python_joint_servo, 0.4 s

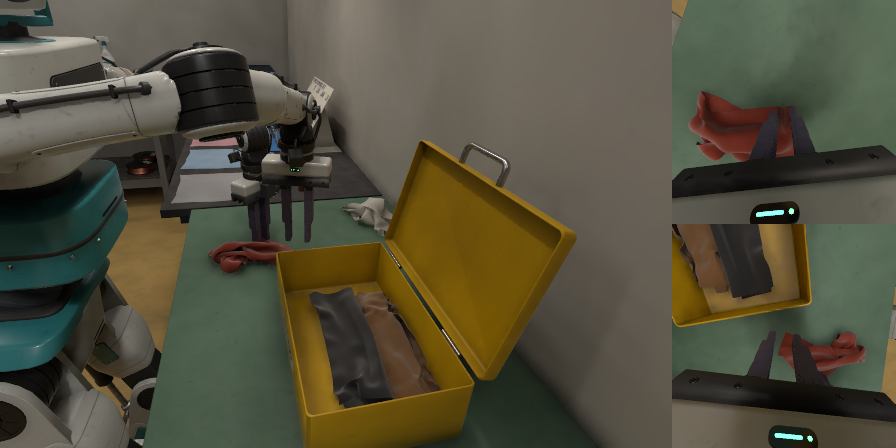R joints 100 4 -108 78 104 -76 -4, 472 26 112, 0 0 -100, -96 28 0, 28. L joints 71 50 -89 114 73 -82 21, 394 202 14, 0 0 -100, 70 72 0, 20. Torso joints 364. Base. Camera 398 -687 511, 19 87 -46, 98 -20 3
right.servo_j([1.753, 0.069, -1.879, 1.357, 1.822, -1.326, -0.061])
right.gripper.move(0.028)
left.servo_j([1.236, 0.870, -1.559, 1.995, 1.271, -1.437, 0.374])
left.gripper.move(0.020)
torso.move(0.364)
base.move(0.000, 0.000, 0.000)

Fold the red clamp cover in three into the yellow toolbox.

right.servo_j([1.753, 0.068, -1.879, 1.354, 1.822, -1.327, -0.063])
left.servo_j([1.231, 0.870, -1.563, 1.995, 1.265, -1.431, 0.375])
left.gripper.move(0.017)
